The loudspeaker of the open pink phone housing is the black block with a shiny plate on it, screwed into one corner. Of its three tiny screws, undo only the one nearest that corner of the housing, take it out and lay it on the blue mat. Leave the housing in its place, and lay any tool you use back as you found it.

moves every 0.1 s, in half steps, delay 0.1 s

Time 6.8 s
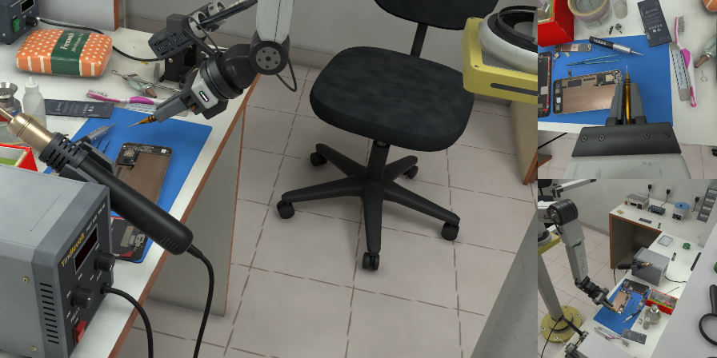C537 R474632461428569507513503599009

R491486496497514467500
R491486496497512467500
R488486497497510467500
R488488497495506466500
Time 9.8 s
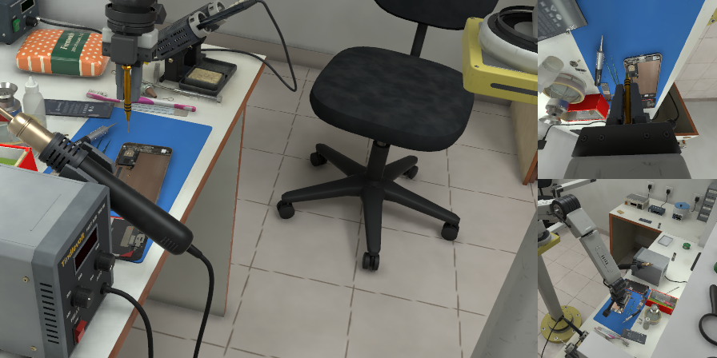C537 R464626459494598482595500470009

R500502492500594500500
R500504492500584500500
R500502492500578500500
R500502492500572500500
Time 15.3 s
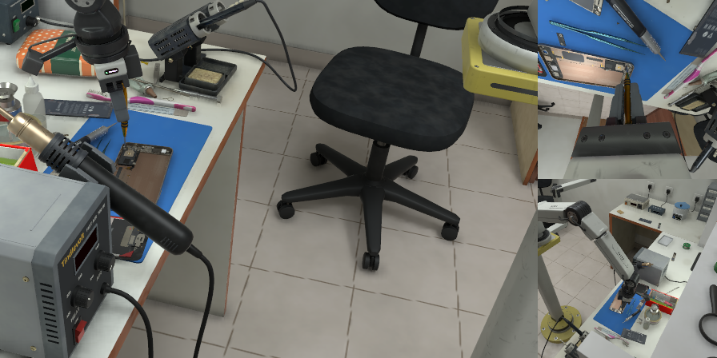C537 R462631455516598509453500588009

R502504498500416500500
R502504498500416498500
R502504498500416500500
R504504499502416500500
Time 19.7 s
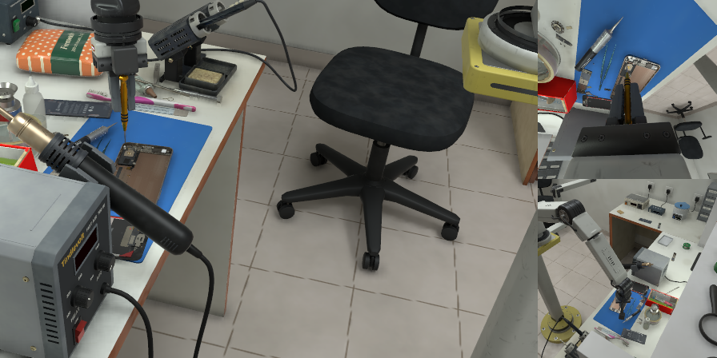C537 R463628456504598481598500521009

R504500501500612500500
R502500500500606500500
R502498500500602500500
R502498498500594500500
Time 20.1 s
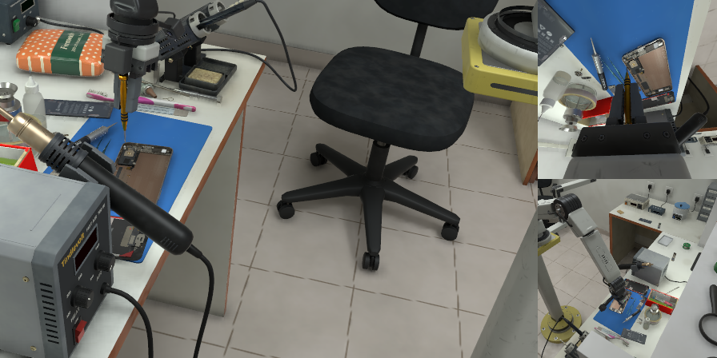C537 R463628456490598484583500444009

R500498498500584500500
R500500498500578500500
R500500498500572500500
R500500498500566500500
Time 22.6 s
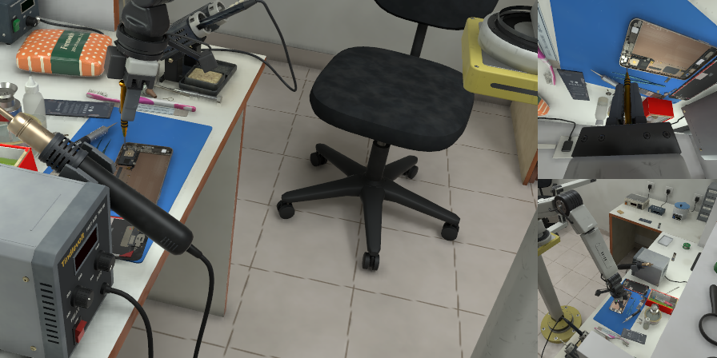C537 R463631455483598491547500412009

R500504500500418500500
R500504500500416500500
R500506500500416500500
R500506500500416500500
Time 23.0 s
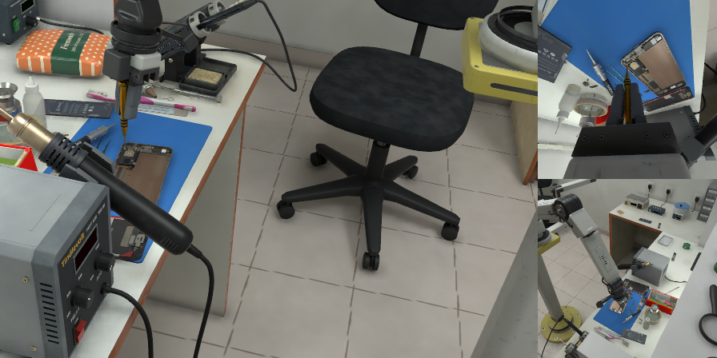C537 R463631456491598483588500453009

R500504500500416500500
R500506500500416500500
R500506500500416500500
R500504498500414500500
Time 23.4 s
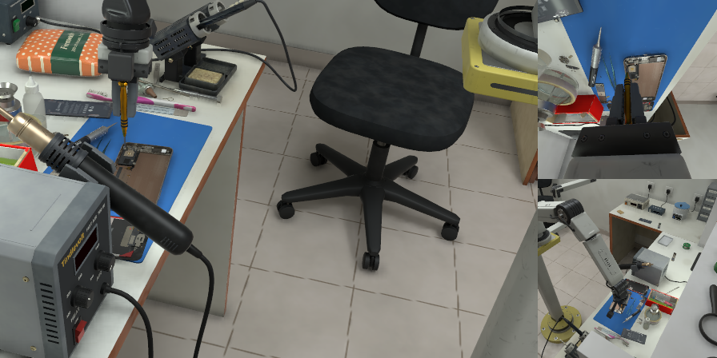C537 R463631456502598481599500513009

R500506498500414500500
R500506498500416500500
R500504498500416500500
R500504498500414500500
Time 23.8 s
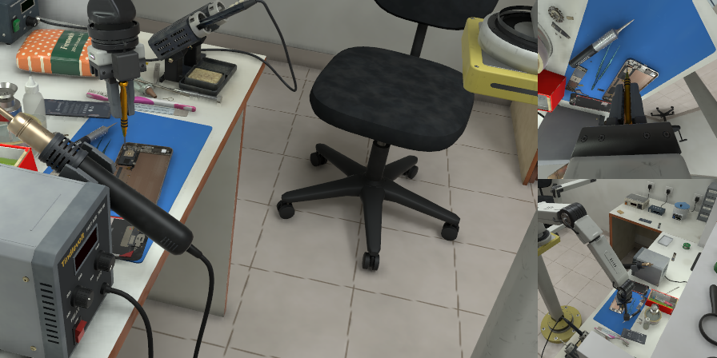C537 R462631456513598485574500568009

R500506498500414498500
R500506498500416498500
R502506498500416500500
R502504498500416500500
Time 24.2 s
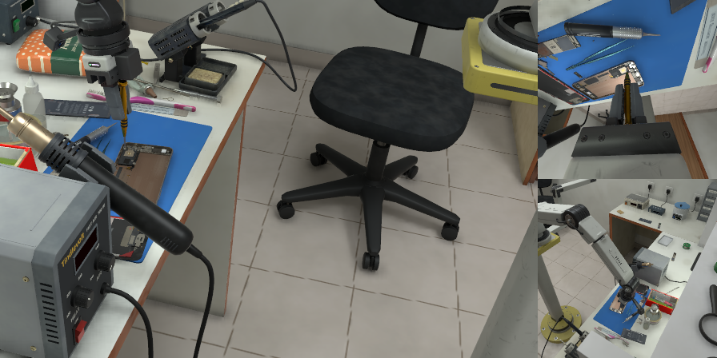C537 R462631455519598496521500598009

R502504498500416500500
R502506498500414500500
R502506498500414500500
R502506498502416500500
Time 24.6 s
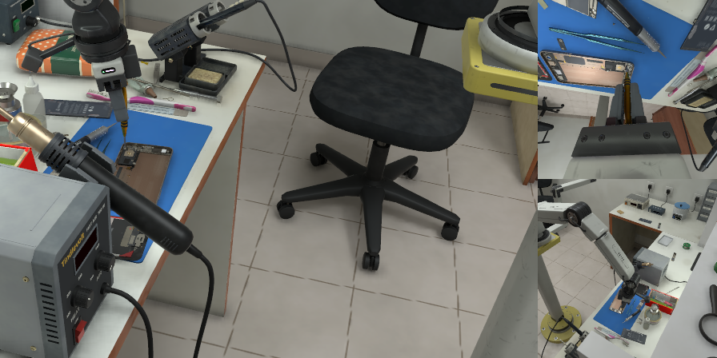C537 R462631455518598508460500592009

R502506498502416500500
R504506499500414500500
R504504499500414500500
R504506499500416498500
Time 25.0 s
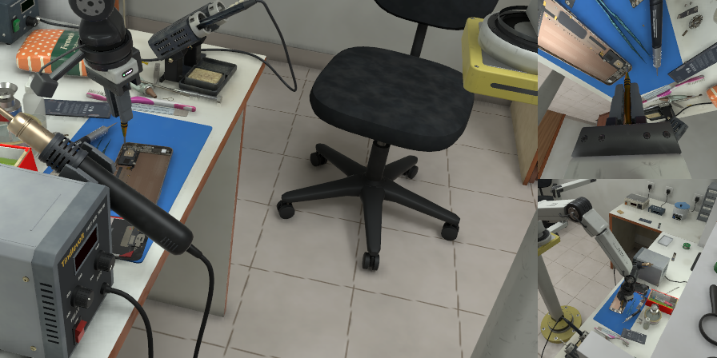C537 R463631455509598517414499552009

R504506499500416498500
R504506501500416500500
R504506501500416500500
R504506501500414498500
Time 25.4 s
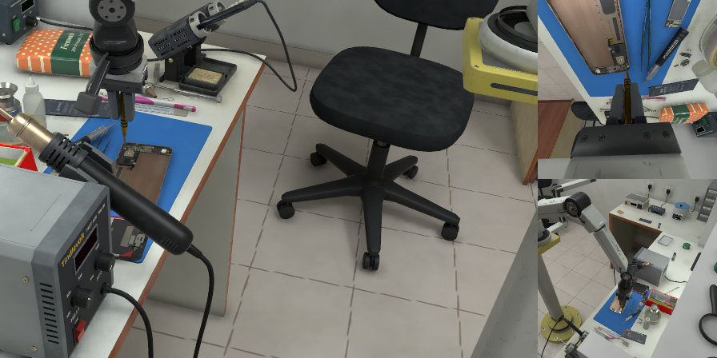C537 R463631454498598520400499493009

R504506501500416498500
R504506501500420500500
R504506501500424500500
R502506500500430500500
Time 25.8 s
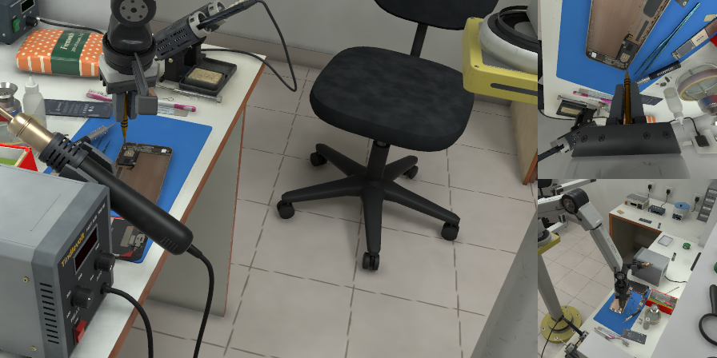C537 R463631455487598515422499438009

R502506500500436500500
R502506500500440500500
R502506500500458500500
R502506500500482500500
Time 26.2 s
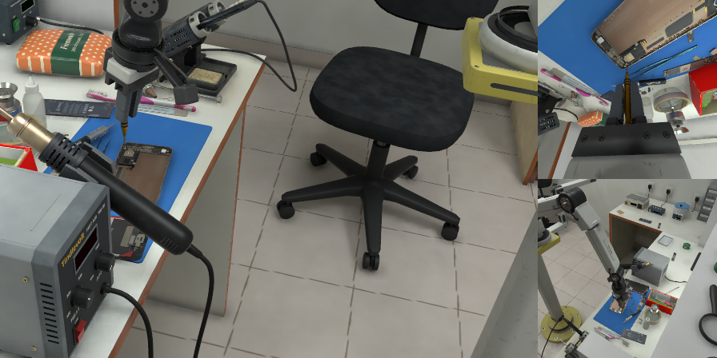C537 R463631455482598509456500410009

hold
hold
R502498500
R502490500500502498500
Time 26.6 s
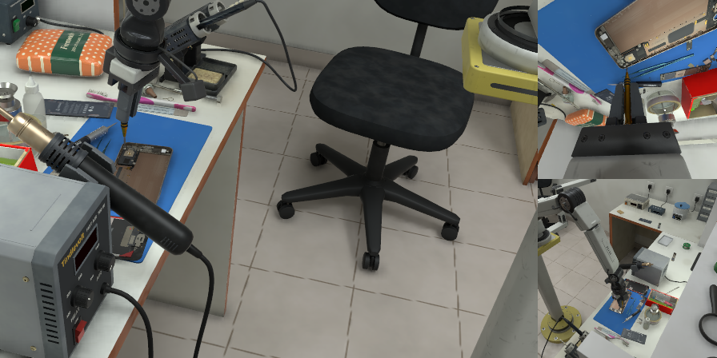C537 R463631455481598508460500408009

R500490500500522500500
R498496500500546500500
R498500500500556500500
R498500498500560500500
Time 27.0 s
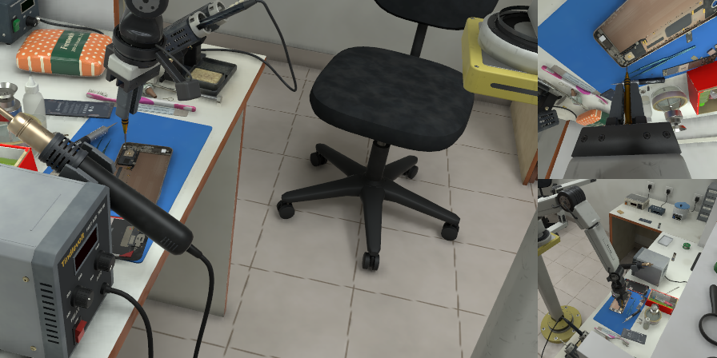C537 R463629455484598512441500419009

R498498498500568500500
R498498500500574500500
R500498500500580500500
R498500500500590500500
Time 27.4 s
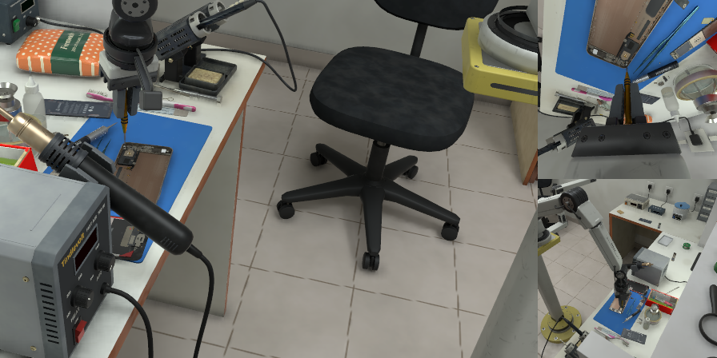C537 R463629455491598518409500458009

R498500500500600500500
R498500500500608500500
R498498502500612500500
R498498502500612500500
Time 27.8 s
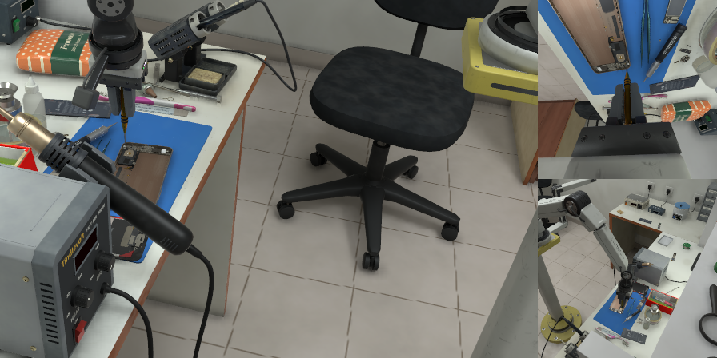C537 R463629455506598519405500531009

R498500502500612500500
R498500502500614500500
R500500502500614500500
R502498502500612500500
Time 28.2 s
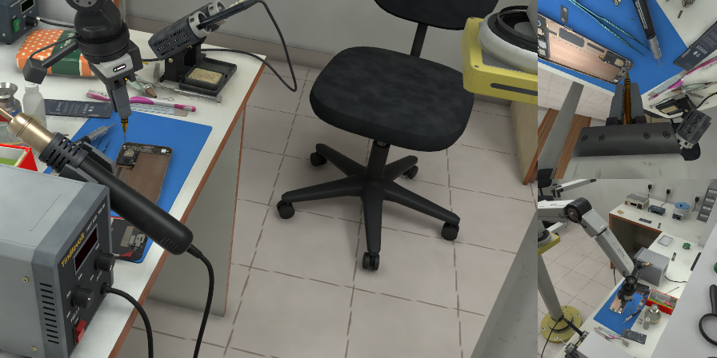C537 R462629455518598508460500592009

R502498502500612500500
R499498504500614500500
R500500502500614500500
R500500502500612500500
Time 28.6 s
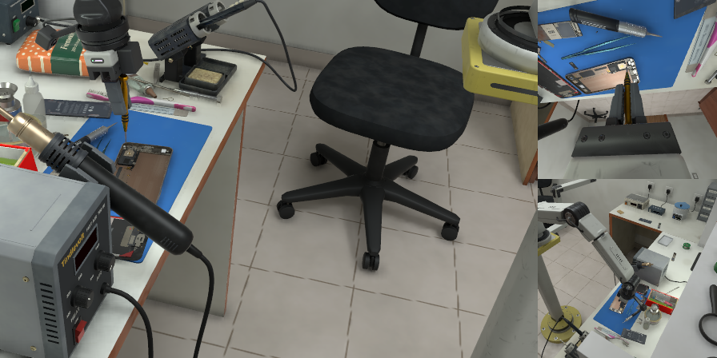C537 R462629455519598492541500591009

R502498500500612502500
R502498502500614502500
R502500500500614500500
R502500500500612500500
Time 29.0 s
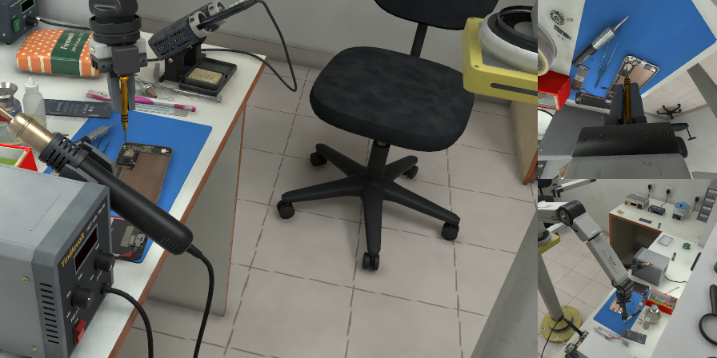C537 R463628456506598481595500530009

R502498500500612500500
R502498500500606500500
R502498498500600500500
R502500498500592500500
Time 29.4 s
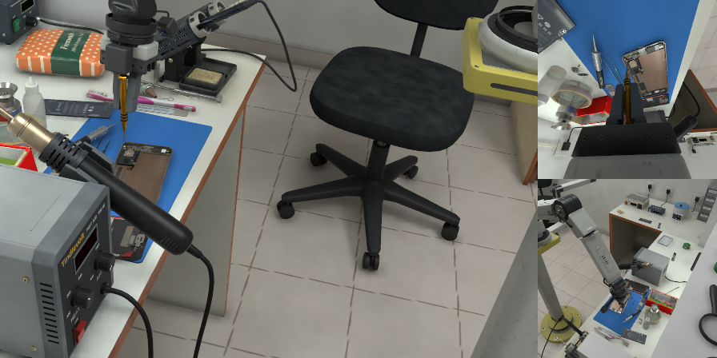C537 R463628456490598483588500452009

R500498498500584500500
R500500498500580500500
R500500498500572500500
R500500498500564500500
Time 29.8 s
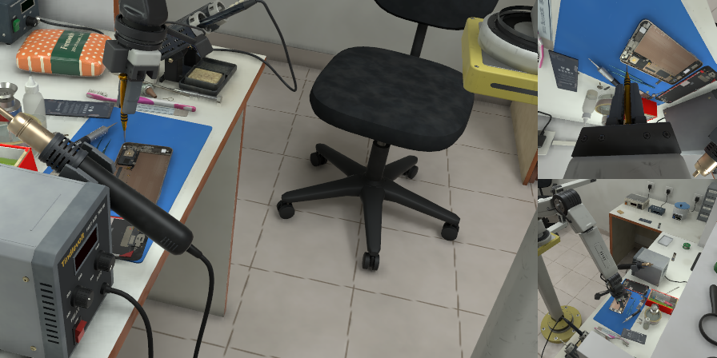C537 R463628455482598492544500410009

R500498500500560500500
R500500500500556500500
R500502500500536500500
R500502500500514500500
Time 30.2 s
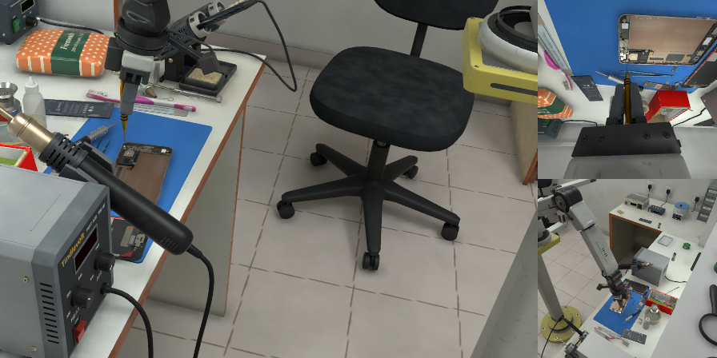C537 R463628455480598500504500400009

R500502500
hold
hold
hold
hold
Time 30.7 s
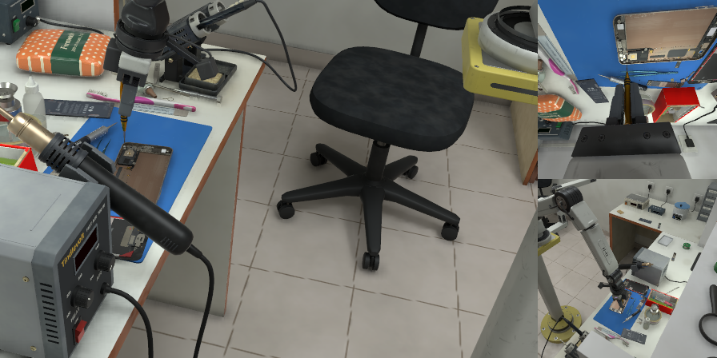C537 R463628455480598500501500400009

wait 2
R500506498
R500512498
R500514498
R502514500500496500500
R502508500500476500500
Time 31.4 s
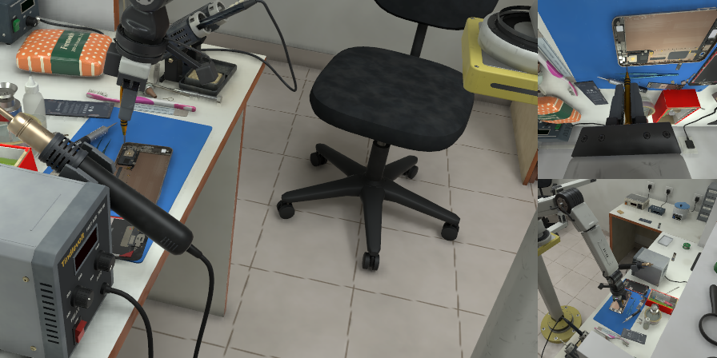C537 R463631455480598500502500400009

R502506502498456500500
R502506502500444498500
R502506502500436500500
R502506502500428500500
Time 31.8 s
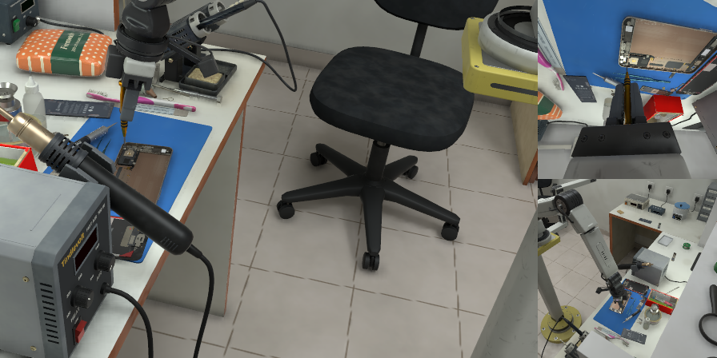C537 R463631455481598493534500406009

R500506502500422500500
R500506500500418500500
R500506500500416500500
R500506500500416500500
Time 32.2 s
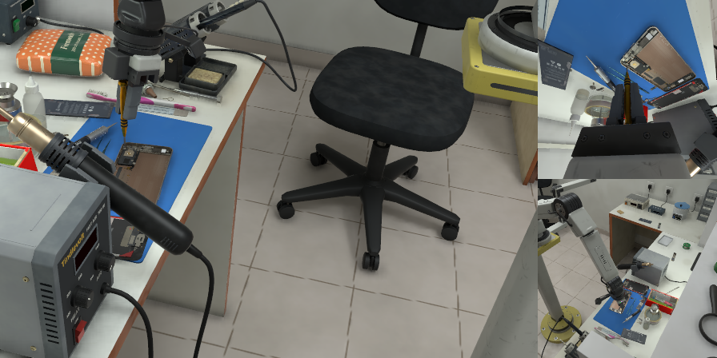C537 R463631456488598484579500439009

R500506500500416500500
R500506500500416500500
R500506500500416500500
R500506500500414500500
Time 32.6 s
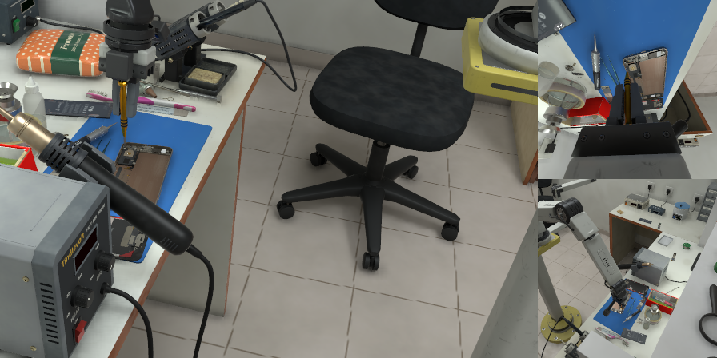C537 R463631456499598480600500495009

R500506498500414500500
R500506498502416500500
R500506498500416500500
R500506498500414500500
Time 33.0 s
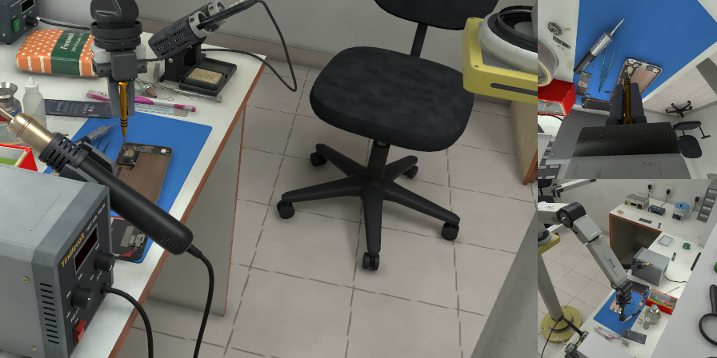C537 R462631456511598483584500554009

R502506498500414500500
R502506498500416500500
R502506498500416500500
R502506498500416500500
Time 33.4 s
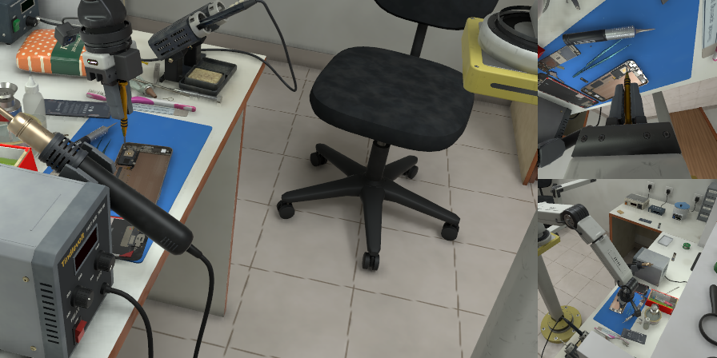C537 R462631455518598493537500593009

R502506498500416498500
R502506498500414498500
R502508498500414500500
R502506498500416500500
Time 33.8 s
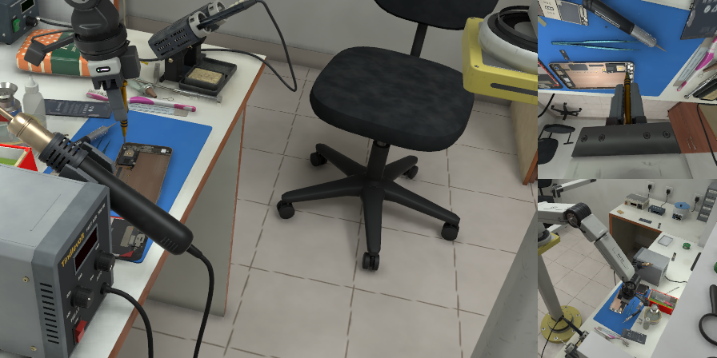C537 R462631455519598505476500597009

R502506498500416500500
R504506499500414500500
R504506499500414500500
R504508499500416498500
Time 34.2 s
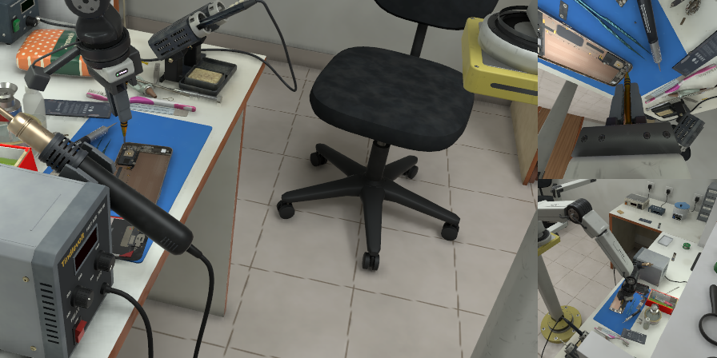C537 R462631455512598515424499566009

R504506499500416498500
R504506499500414498500
R504508499500414500500
R504508501500416500500
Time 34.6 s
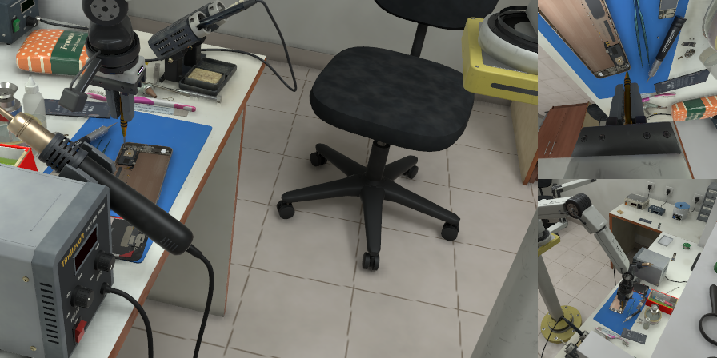C537 R463631455502598521400500509009

R504506501500416498500
R504506501500416498500
R504508501500418500500
R504506501498424500500
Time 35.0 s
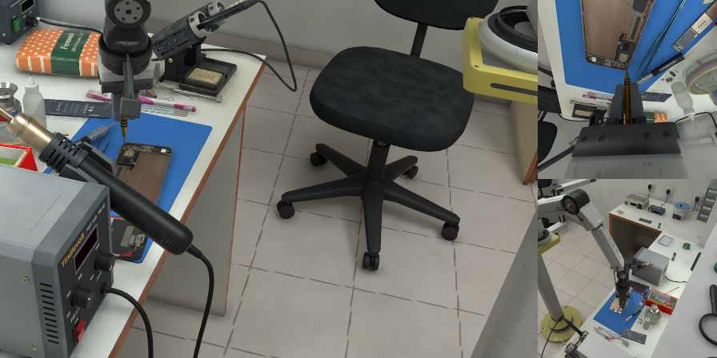C537 R463631455490598518413500451009

R504506501500430498500
R502508500500436498500
R502508500500440500500
R502506500500456500500
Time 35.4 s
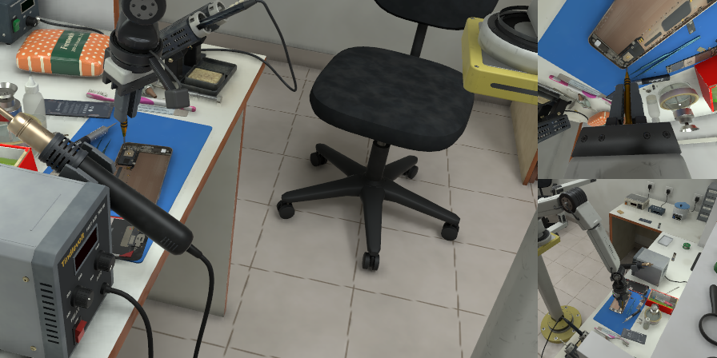C537 R463631455483598511447500415009

R502506500500478500500
hold
hold
hold
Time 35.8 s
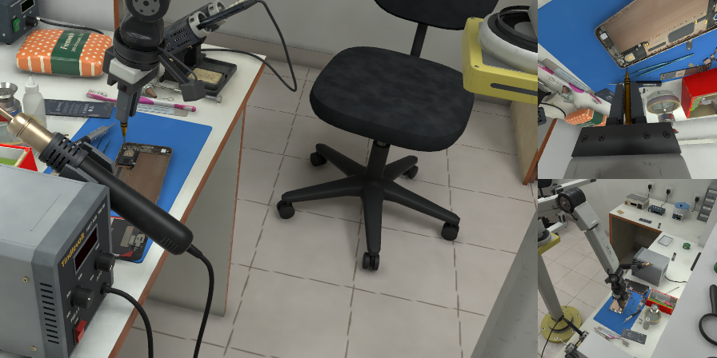C537 R463631455481598508460500408009

R502500500
R502492500500504500500
R500492500500524500500
R498496500500544500500
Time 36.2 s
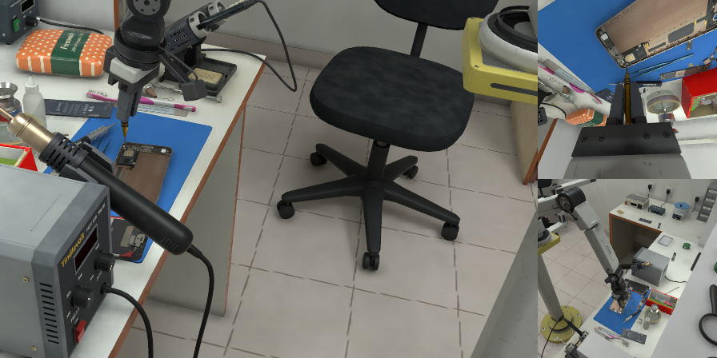C537 R464630455481598509457500410009

R500498500500554500500
R500498498500558500500
R500500498500566500500
R498500500500574500500
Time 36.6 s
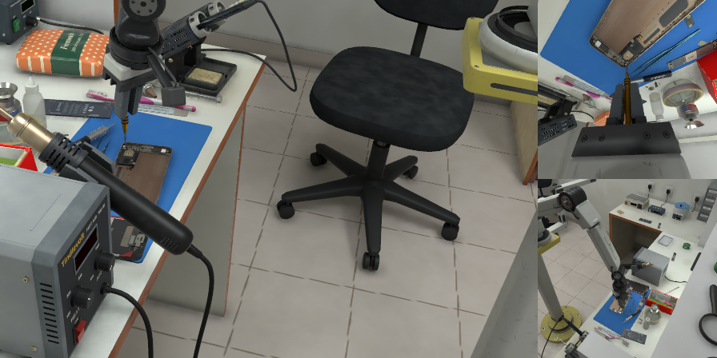C537 R463629455486598516425500434009

R498498500500580500500
R498498500500588500500
R498500500500598500500
R498500500500606500500
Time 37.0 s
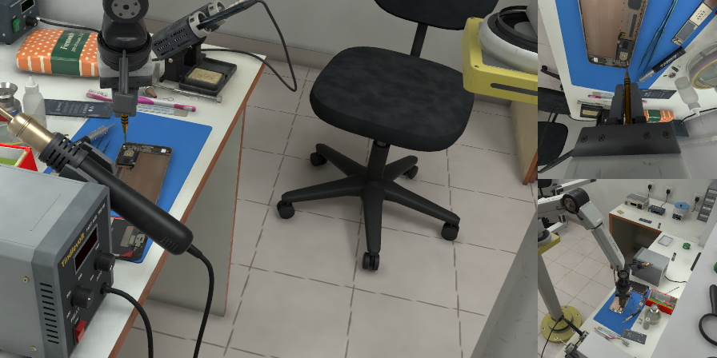C537 R463629455498598521401500490009

R498498500500612500500
R498498502500614500500
R500500502500612500500
R500500502500612500500
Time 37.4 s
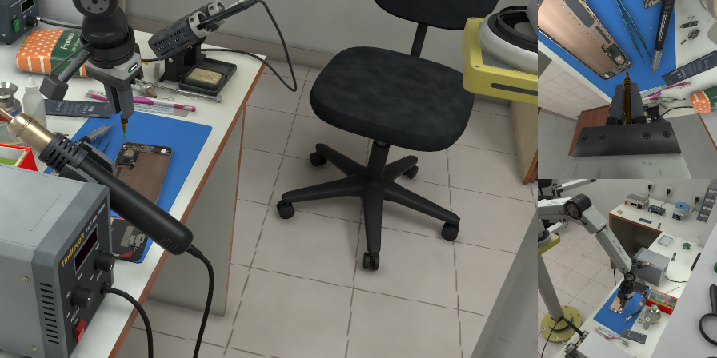C537 R463629455514598516425500566009

R500498502500614502500
R500498502500614502500
R500500502500612500500
R500498502498612500500
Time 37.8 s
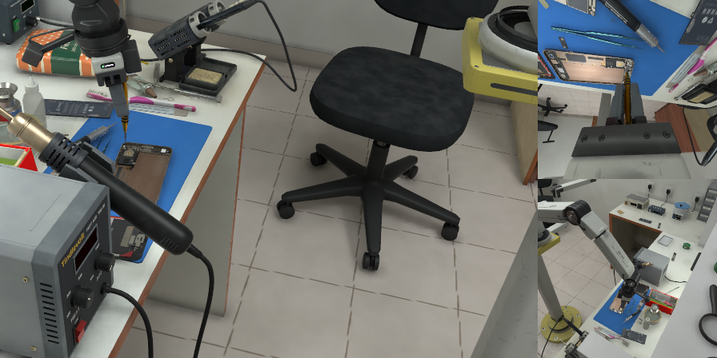C537 R463629455520598501499500600009

R500498502500614500500
R502498502500614500500
R502498502500612500500
R502498502500612500500
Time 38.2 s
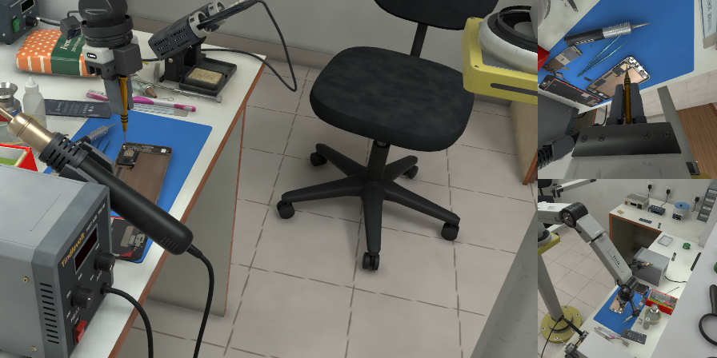C537 R463628455514598485573500568009

R502500500500612500500
R500500500500614500500
R502498500500614500500
R502498500500608500500
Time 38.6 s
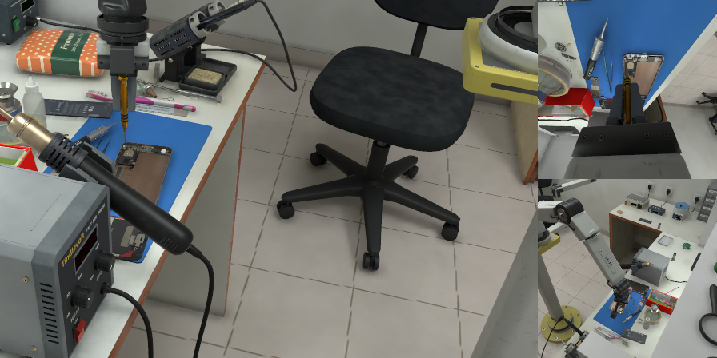C537 R463628456498598480600500491009

R502498500500604500500
R500500498500596500500
R500498498500586500500
R500498498500578500500
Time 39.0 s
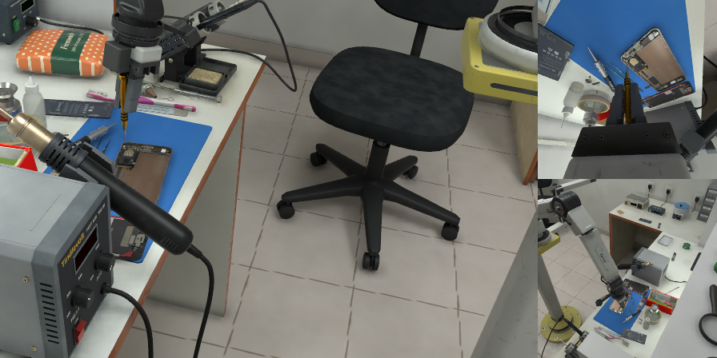C537 R463628455485598486567500426009

R500498498500572500500
R500500498500564500500
R500500500500558500500
R500500500500556500500
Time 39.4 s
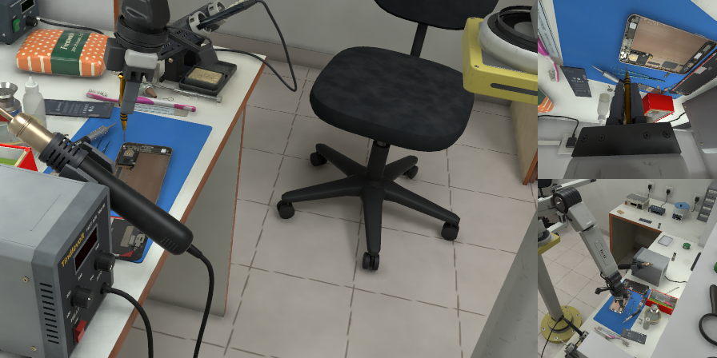C537 R463628455480598495523500403009

R500502498500538500500
hold
R500502500
hold
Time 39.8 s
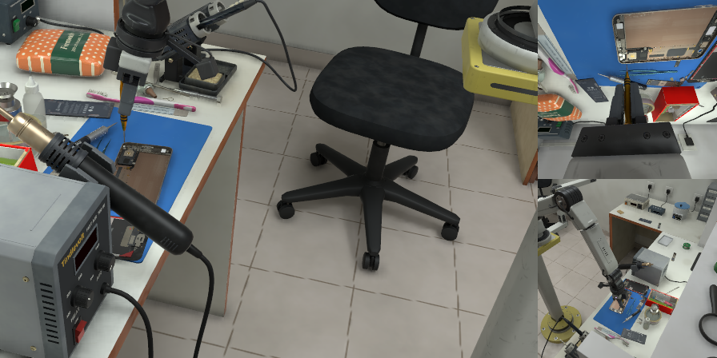C537 R463628455479598500501500400009

hold
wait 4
R500506500
R500512500
R502516500
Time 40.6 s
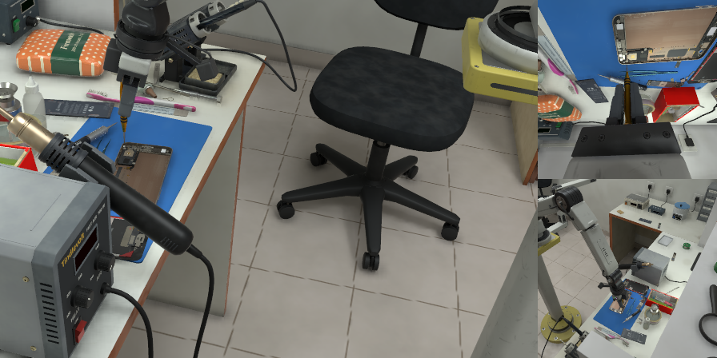C537 R463629455479598500501500400009

R502514500500496500500
R500508500500478500500
R500506500500458498500
R502506500500446500500
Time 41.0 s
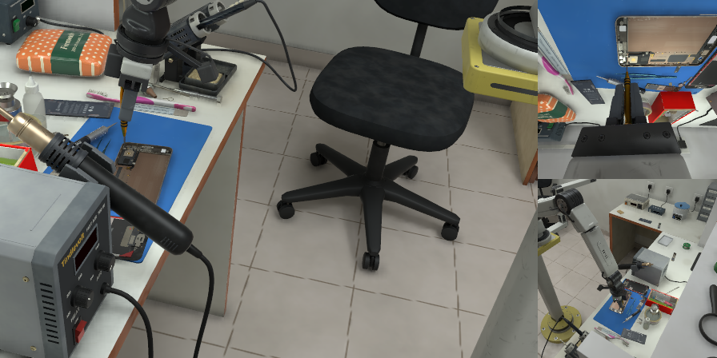C537 R463631455480598497517500401009

R502506500500436500500
R502506500500430500500
R502506500500424500500
R502506500500418500500
